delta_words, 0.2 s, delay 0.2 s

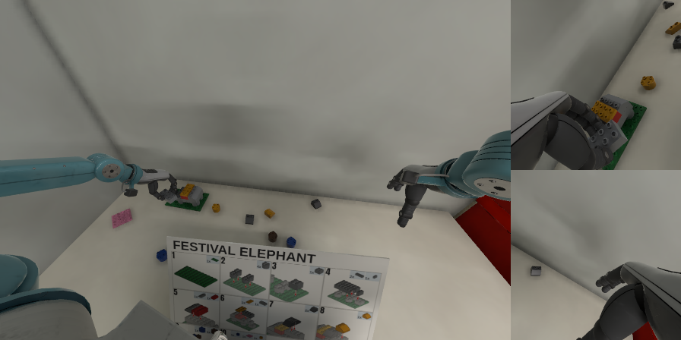R 344 326 263, 0 100 0, 40 0 92, 96, tips 15 -12 123, 21 106 124, 4 106 125. L -334 486 429, 0 100 -1, -52 -1 -85, 25, tips 15 -27 124, 23 -67 125, 7 -68 124. Base. Camera 585, 0 65 76, 100 0 0

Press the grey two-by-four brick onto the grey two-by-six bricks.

L right 4 up 5 away 54 tipaway 1 ccw 18 tipleft 1 close 14t503469488i498517494m499515494 B500500500
